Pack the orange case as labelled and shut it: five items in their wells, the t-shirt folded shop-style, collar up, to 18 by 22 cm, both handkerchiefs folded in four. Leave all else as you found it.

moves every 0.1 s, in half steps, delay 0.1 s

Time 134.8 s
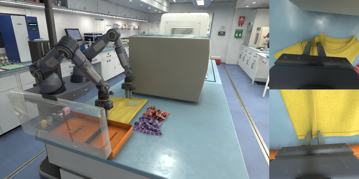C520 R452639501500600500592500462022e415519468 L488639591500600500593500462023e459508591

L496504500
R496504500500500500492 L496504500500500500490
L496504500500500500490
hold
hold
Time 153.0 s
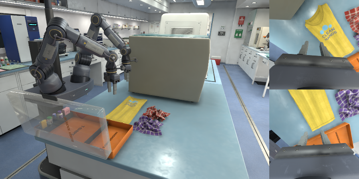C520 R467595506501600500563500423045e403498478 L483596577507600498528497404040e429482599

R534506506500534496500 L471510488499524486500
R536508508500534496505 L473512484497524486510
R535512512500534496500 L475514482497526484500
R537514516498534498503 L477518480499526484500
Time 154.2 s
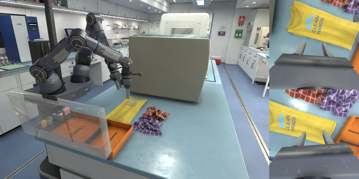C520 R494608520506600498494498400059e424513496 L473609561533594487477494403058e424483583

R551548549500534496500 L493540457503516490500
R547554551500534496503 L493544457503516490504
R537558543502532496500 L498548464503514490500
R526562536502530496500 L502554470503514492500
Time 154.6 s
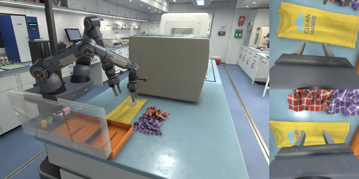C520 R505621531508600497466500406062e433527508 L472621551538591485465499406062e424491564

R516564527500518498500 L506560476500510494500
R509560519500506498500 L509560485
R503552510 L509550489
R500534504 L506534494
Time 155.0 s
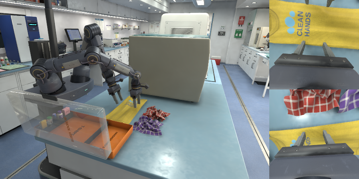C520 R507634534508600497461500408062e437537513 L474633548539590483462500408062e429504552

R498516502 L502516498
R498504502 L498504500
hold
hold
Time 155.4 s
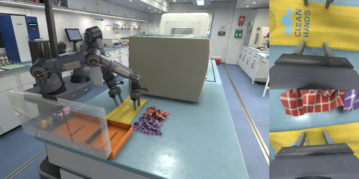C520 R507635535508600497461500408062e437539514 L475634548539590483462500408062e430506551

hold
R498500500 L500500500
R498502500 L500502500
R498506500 L500502500
R498506498 L500502500
R498506498 L500502500
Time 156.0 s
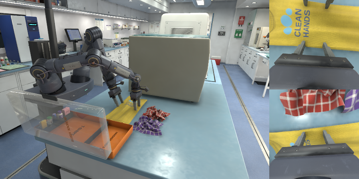C520 R507636535508600497462500408062e437540514 L475635548539590483462500408062e431507550

R498506500 L500502498
R498506500 L500502498
R500504500 L500504500
R500504500
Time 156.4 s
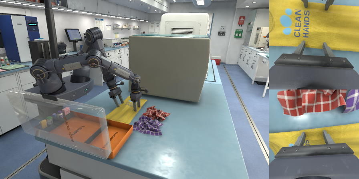C520 R507638534508600497461500408062e437541514 L475636547539590483462500408062e431508550

R498506500 L498502500
R498506500 L500504500
R498508500
R498506500500500500490 L500502500500500500490
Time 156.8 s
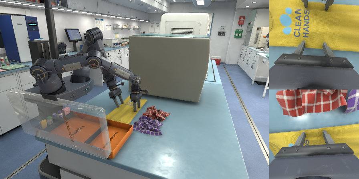C520 R507639534508600497461500408062e438542514 L476637547539590483462500408062e432508550

R498506500 L500502500
L500502500
hold
L500502500
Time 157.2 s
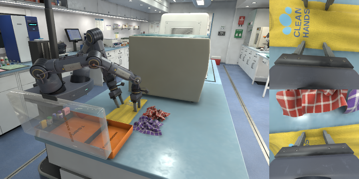C520 R507639534508600497461500408056e438542514 L476637547539590483462499408058e432509549

L500502500500500500497
hold
L500500500
R496506500500500500490 L500500500500500500490
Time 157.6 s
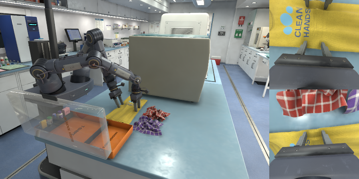C520 R508639534508600497461500408052e438542514 L476638547539590483462499408049e433509549

L500502498500500500490
R496506502500500500497
hold
R496508502500498500490 L498502500500500500490
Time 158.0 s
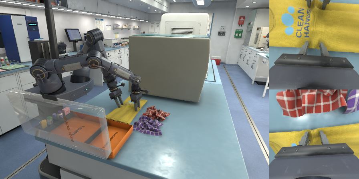C520 R508639534509600497461500408039e438542514 L476638547539591483462500408039e433510549

R496506500500498500490 L500502500500500500490
hold
R496508500
R496508500500500500490 L498504500500500500490
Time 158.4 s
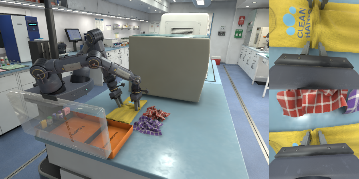C520 R508639534509600497462500408030e438542514 L476638547539591483462500408029e433510549

hold
hold
hold
R496506502500500502490 L498504502500500500490
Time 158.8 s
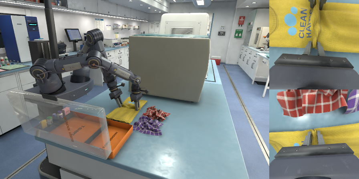C520 R508639534509600497462500408020e438542514 L476638547539590483462500407020e433510549

hold
hold
R494508500
R494508500500500500495 L498504502500500500495
R496506500500500500495 L498504502500500500495
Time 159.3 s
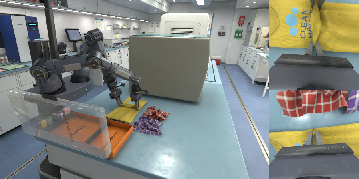C520 R508639534509600497462500408007e438542514 L477638547540590483462499408006e433510549

hold
hold
L498504502502500502500
R494508500
hold
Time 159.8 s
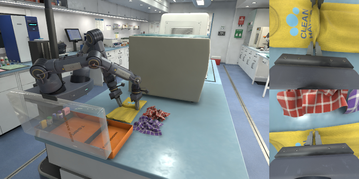C520 R508639534509600497462501408007e438542514 L477638547539590483462500408006e433510549

L498504500
R496506500
hold
R496508500
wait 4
R494506500
hold
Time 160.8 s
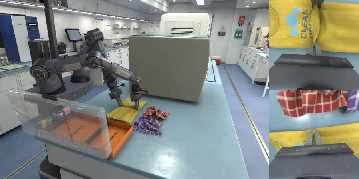C520 R508639534509600497462501408007e438542514 L477638547539591484462500408006e433510549

R496508500
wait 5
R496506500
hold
hold
hold
R496508500
hold
hold
hold
R496506500
hold
hold
R496508500
hold
hold
R496506500
hold
hold
R496508500
hold
hold
R496506500
hold
hold
R496508500
hold
hold
R496506500
hold
hold
R496508500 L498506502
hold
hold
R496506500 L498504500
hold
hold
hold
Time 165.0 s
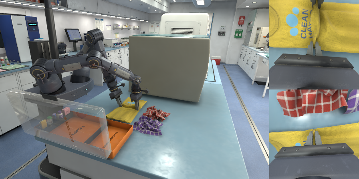C520 R508639534509600497462500408007e438542514 L477638547539591484462500408006e433510549

hold
R496504500 L498502502
R496494500 L498492502
R496480500 L498478502
R496462500 L498462502
R496448502 L496450502500500500490
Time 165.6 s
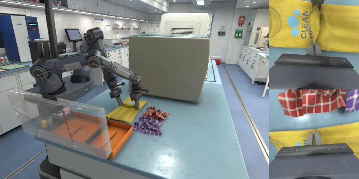C520 R507633534508600497462500408007e437539514 L477632547539591484462500408006e431505552

R496442502 L494444502
R498444502 L494444502
R498444500 L496444500
R498446500 L496446502
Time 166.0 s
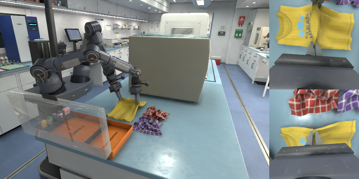C520 R507623534508600497462500408007e435531513 L476622547539591484462500408005e427495561

R498444500 L494446502
R496446502 L494448502
R496444502 L496446500
R494444502 L496444502
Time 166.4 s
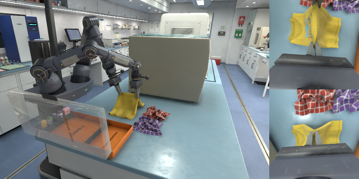C520 R507611535508600497462500408007e432525513 L475610548539591483462499408005e421486571

R494446502 L494444502
R494446502 L494446502
R494444502 L496446502
R494446502 L496446500
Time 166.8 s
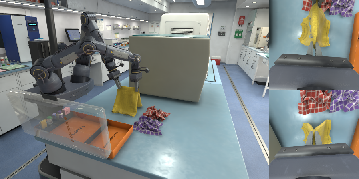C520 R506599535508600497462500408007e430519513 L474598548539591483462500408005e415480582

R492446501 L494446500
R492444499 L492444499
R492442499 L492444499
R492446497 L492446497
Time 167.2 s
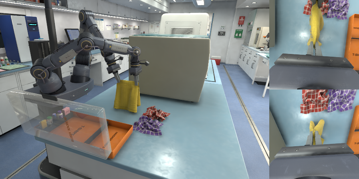C520 R505587535508600497462500408007e427514513 L473586548539591483462499408005e409476592

R492452497 L492452497
R494460500 L494460498
R494468500 L494470500
R494478500 L496478500
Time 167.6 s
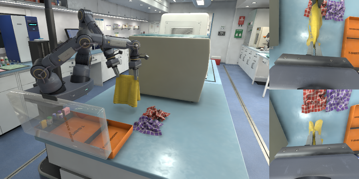C520 R504579535508600497461500408007e425511513 L472578548539591484462500408005e405475599

R496488500 L496488498
hold
hold
hold
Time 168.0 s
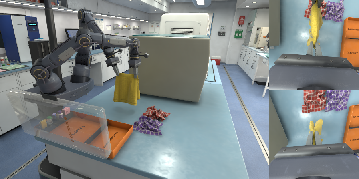C520 R504577535508600497462500408007e425511513 L472576547539591484462500408005e405475600

hold
hold
hold
L496500500
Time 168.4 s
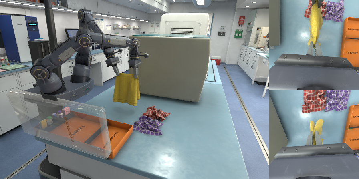C520 R504577535508600497461500408007e425511513 L472576547539591484462500408005e405475600

hold
hold
hold
hold
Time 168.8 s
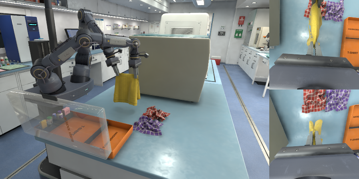C520 R504577535508600497461500408007e425511513 L472577547539591484462500408005e405475600

hold
hold
hold
hold
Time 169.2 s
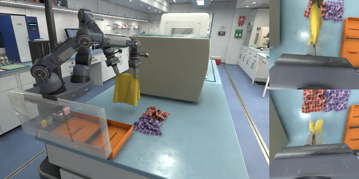C520 R504577535508600497461500408007e425511513 L472577547539591484462500408005e405475600

hold
hold
hold
R491494487500504500500 L492492495500504498500
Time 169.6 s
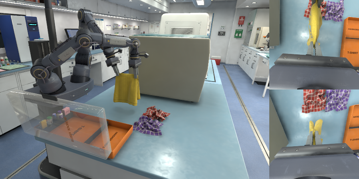C520 R504577535508600497461500408007e425511513 L472577547539591484462500408005e405475600

R482488475500510500500 L487486489500510498500
R472480464500516500500 L481482485500516500500
R469476458500522500500 L477478480500522500500
R467478454500522500500 L477478478500522500500
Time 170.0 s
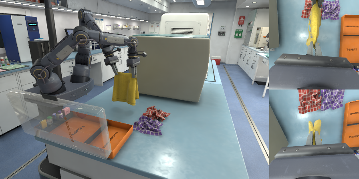C520 R499574528508600496451500413007e420505508 L469573544537590479451500413005e404475605

R465482454500522500500e470470464 L479482477500522500500
R465488454500522500500 L482488475500522500500
R467492456500522500500 L484492475500522500500
R467494456500522500500 L486494475500524500500
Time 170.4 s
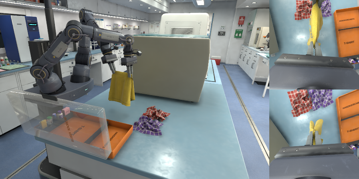C520 R492571518507600495437500422007e413498501 L465571539533591474438500422005e406475607

R467494460500522500500 L488496475498524500500
R465496458500524500500 L486496473498524500500
R465496460500522500500 L486496475500522500500
R465496460500522500500 L486496475500522500500
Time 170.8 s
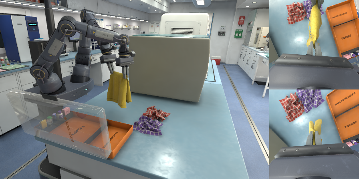C520 R485571508507600494425501434007e406493497 L463570533528590468425500434005e408475607

R467496460500522500500 L488498475500522498500
R465496460500522500500 L488498475500524498500
R465498460500522500500 L488498475500522500500
R465498460500524500500 L486496473500522500500
